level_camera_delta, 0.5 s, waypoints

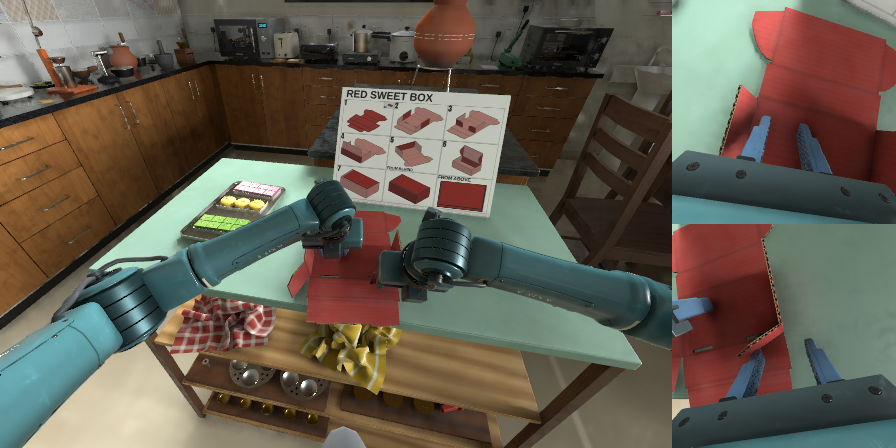R 118 418 365, -4 87 49, 99 8 -6, 54. L -7 427 469, 1 88 48, 100 0 -1, 36. Base. Camera 445, 0 60 80, 100 0 0

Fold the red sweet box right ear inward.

R499491547511501504473 L501508499499501500500 B500500500
